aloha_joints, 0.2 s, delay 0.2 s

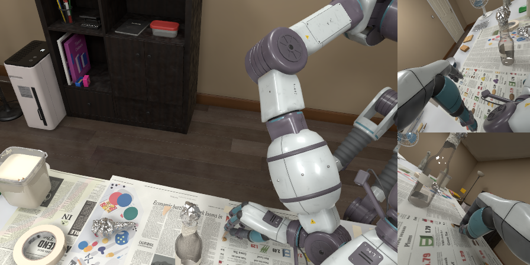R joints 117 -4 -129 77 67 -115 156, 740 -14 25, 17 -50 -85, 25 -81 53, 0, tips 22 50 153, 25 67 156, 9 54 85. L joints 60 18 -7 112 17 -102 13, 764 248 175, 0 0 -100, -100 0 0, 119, tips 21 13 152, 30 -130 154, 6 -130 154. Torso joints 404. Camera 1120 289 766, -47 -60 -65, -81 58 5
[1.050, 0.314, -0.114, 1.950, 0.304, -1.784, 0.222, 1.00, 0.021, 0.013, 0.152, 0.030, -0.130, 0.154, 0.006, -0.130, 0.154, 2.044, -0.064, -2.247, 1.343, 1.176, -2.007, 2.720, 0.00, 0.022, 0.050, 0.153, 0.025, 0.067, 0.156, 0.009, 0.054, 0.085, 0.404]

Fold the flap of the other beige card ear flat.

[1.052, 0.315, -0.113, 1.952, 0.304, -1.787, 0.222, 1.00, 0.021, 0.013, 0.152, 0.030, -0.130, 0.154, 0.006, -0.130, 0.154, 2.068, 0.046, -2.153, 1.446, 1.155, -1.924, 2.695, 0.00, 0.022, 0.043, 0.153, 0.024, 0.073, 0.155, 0.009, 0.054, 0.093, 0.403]
